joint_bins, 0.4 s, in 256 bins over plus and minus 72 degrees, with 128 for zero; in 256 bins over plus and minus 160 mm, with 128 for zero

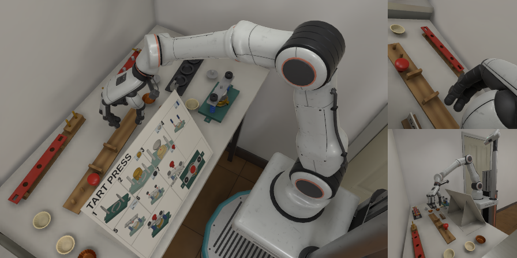R joints 0 17 105 29 45 -75, 639 113 127, -10 6 -99, 80 60 -4, 48, tips 22 32 177, 33 101 178, 9 101 178, -14 57 94, -30 56 85. Torso joints 510. Base. Camera 152 467 973, 29 -45 -84, -83 -56 2

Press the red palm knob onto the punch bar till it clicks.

114 141 113 124 143 114 91 128 128 128 128 128 128 128 128 128 128 128 128 128 128 128 128 128 128 128
